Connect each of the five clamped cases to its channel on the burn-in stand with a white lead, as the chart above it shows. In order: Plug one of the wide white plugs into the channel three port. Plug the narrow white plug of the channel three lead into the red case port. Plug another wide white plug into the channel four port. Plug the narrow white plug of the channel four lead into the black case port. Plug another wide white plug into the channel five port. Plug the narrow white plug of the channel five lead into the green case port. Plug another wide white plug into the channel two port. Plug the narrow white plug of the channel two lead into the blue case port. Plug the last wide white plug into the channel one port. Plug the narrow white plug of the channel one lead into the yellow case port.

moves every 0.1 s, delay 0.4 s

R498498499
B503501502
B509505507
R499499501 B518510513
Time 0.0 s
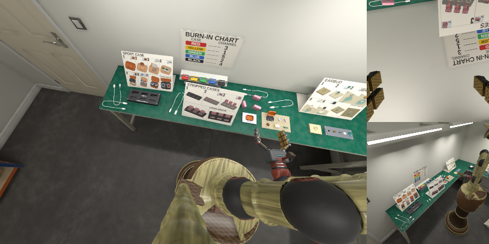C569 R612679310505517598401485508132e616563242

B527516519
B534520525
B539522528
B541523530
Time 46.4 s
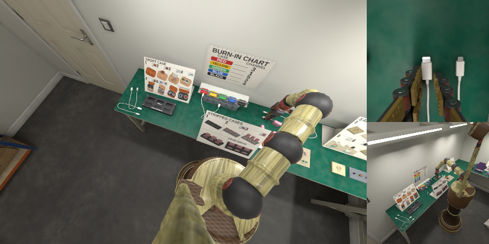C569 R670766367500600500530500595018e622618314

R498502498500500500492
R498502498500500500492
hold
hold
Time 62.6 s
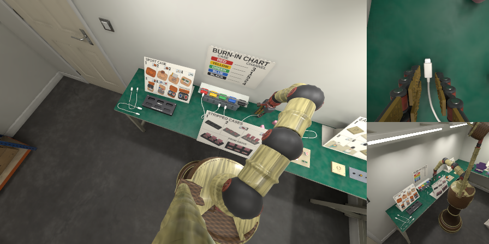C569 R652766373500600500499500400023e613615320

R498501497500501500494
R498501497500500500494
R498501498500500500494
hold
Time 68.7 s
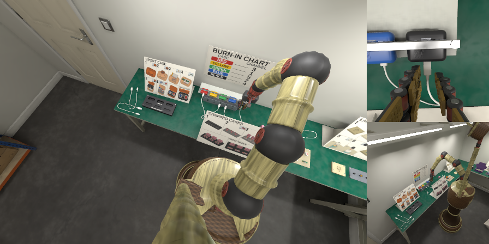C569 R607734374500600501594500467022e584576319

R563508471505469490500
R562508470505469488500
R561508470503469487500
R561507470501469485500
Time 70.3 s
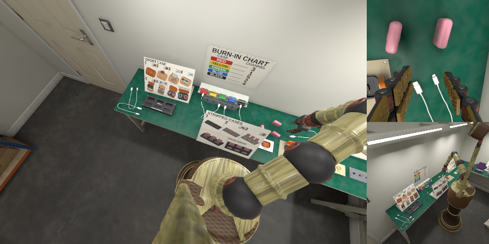C569 R704740332511599508520490598050e633592288

R501514497
hold
R498498500
hold
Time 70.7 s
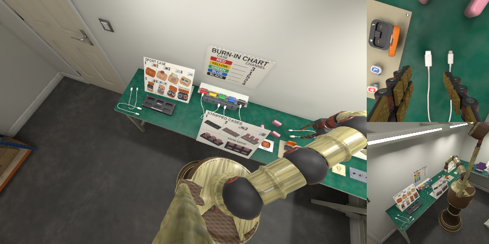C569 R716747326499600500500500600050e641613285

hold
hold
R499511501500501500477
R499524502500502500500
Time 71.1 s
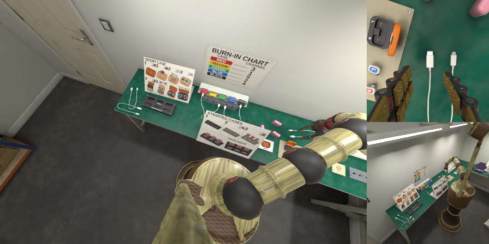C569 R717747326500600500500500600050e643614285

R499533502499503500500
R501529502
R500523501500501499500
R498517500501501499500
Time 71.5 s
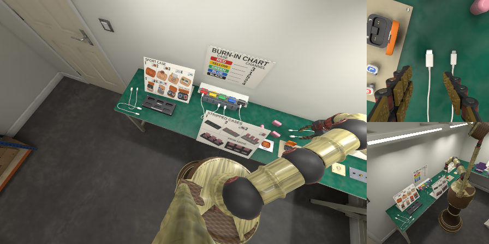C569 R717752326499600500501500600050e643619285

R498512499
R498510499
R498507499
hold
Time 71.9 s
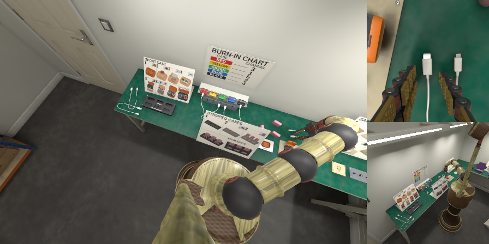C569 R717763327500600500503500600028e643630286

R498502499500500500490
R498502499500500500490
R498502499500500500490
hold
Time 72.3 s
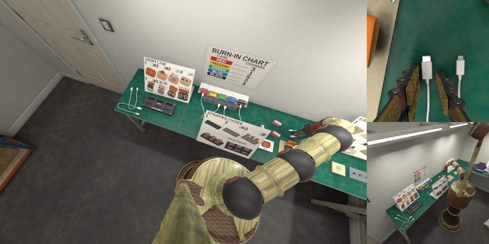C569 R718766327500600500504500600027e644633286

R498502499499500500476
hold
hold
R498501497500500500500
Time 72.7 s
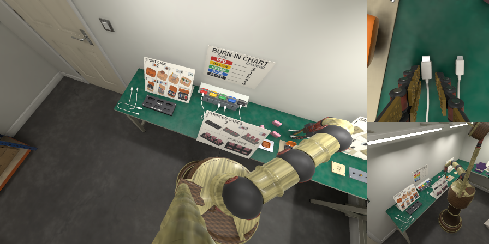C569 R718766328500600501504499600018e644634286

hold
hold
hold
hold
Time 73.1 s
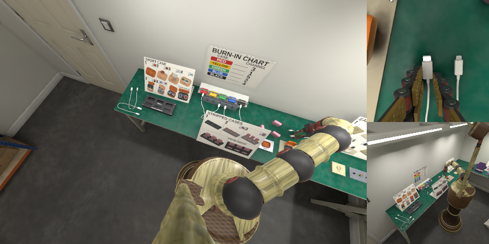C569 R718766328500600500504500600016e644634286

hold
hold
R497488497
R497474497
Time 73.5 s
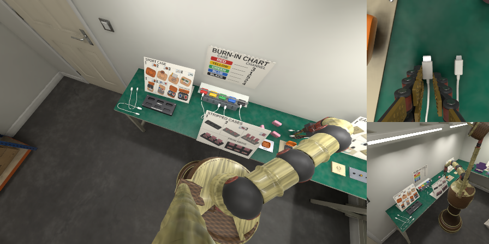C569 R718766327500600500504500600015e644634286

R496457502501502498500
R492450507501504497500
R487444514503507495500
R483442519504510494500
R482440520506511493500
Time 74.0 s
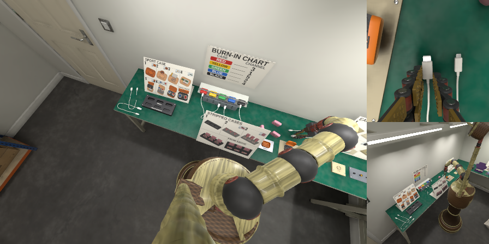C569 R717758327501600501505499600015e642624286

R483440519506512494500
R486438516506512495500
R488436514506512496500
R489435512506511497500
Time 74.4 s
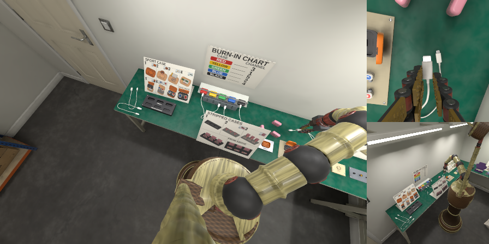C569 R711736334510599506517492598015e636598287

R490435510506511497500
R492435508505512498500
R493435508505512498500
R493435508506511499500
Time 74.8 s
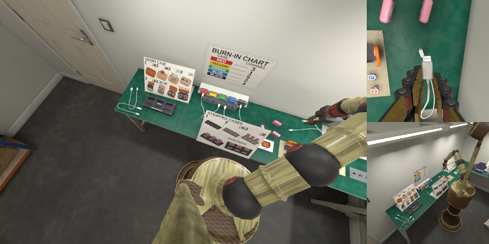C569 R707711340519597512532482593015e626576286

R493435507506511498500
R493436506506511498500
R493439506506510499500
R494449505505508500500
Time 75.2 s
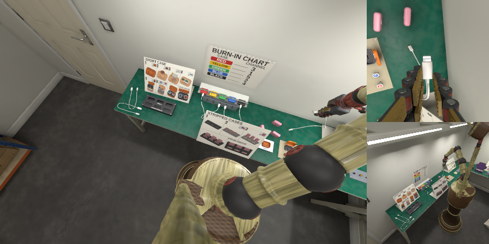C569 R704685344524596517546474585015e616560281

R496461504504507500500
R497479503
R498491501
hold
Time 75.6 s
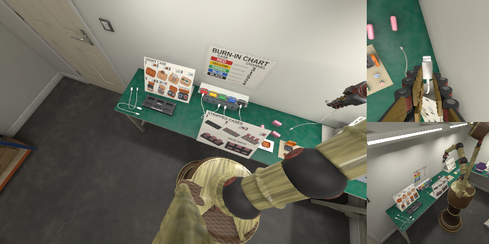C569 R702661347528594521557466575015e607548277

R499498499
R498498499500500499500
hold
hold
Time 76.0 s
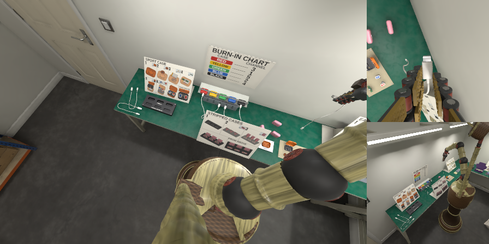C569 R702656347529593521559465573015e605546276

hold
hold
R494498504
R488497509501500500500
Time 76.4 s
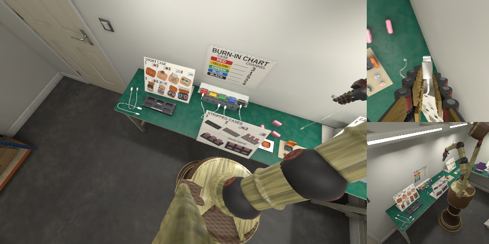C569 R702656347530593521559465573015e604546276

R481495515501500501500
R478493519502500501500
R474492521501499501500
R472491520501499502500
